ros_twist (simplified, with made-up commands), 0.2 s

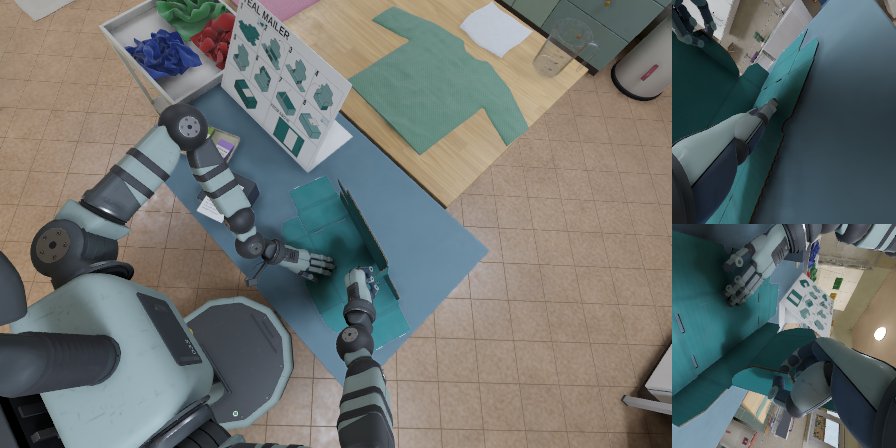R 508 -134 1006, 75 -6 -66, 11 99 4, 0, tips 15 30 91, 16 41 91, 5 38 52, -8 37 47. L 408 10 836, 12 -10 -99, -71 68 -16, 25, tips 47 -87 63, 23 -120 81, 4 -130 84, -15 -122 82. Base. Camera 310 -179 1814, 25 23 -94, 79 -61 6

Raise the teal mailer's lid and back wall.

right_twist: {linear: {x: 0.165, y: -0.026, z: 0.051}, angular: {x: -0.11, y: -0.01, z: -0.18}}
right_gripper: {position: 0.000}
right_thumb: {thumb_x: 0.000, thumb_y: 0.000, thumb_z: 0.000}
right_index: {index_x: 0.000, index_y: 0.000, index_z: 0.000}
right_middle: {middle_x: 0.000, middle_y: 0.000, middle_z: 0.000}
right_ring: {ring_x: 0.000, ring_y: 0.000, ring_z: 0.000}
left_twist: {linear: {x: 0.000, y: 0.000, z: 0.000}, angular: {x: 0.01, y: 0.00, z: -0.01}}
left_gripper: {position: 0.010}
left_thumb: {thumb_x: 0.000, thumb_y: 0.000, thumb_z: 0.000}
left_index: {index_x: 0.000, index_y: 0.000, index_z: 0.000}
left_middle: {middle_x: 0.000, middle_y: 0.000, middle_z: 0.000}
left_ring: {ring_x: 0.000, ring_y: -0.002, ring_z: -0.006}
cmd_vel: {linear: {x: 0.000, y: 0.000}, angular: {z: 0.00}}
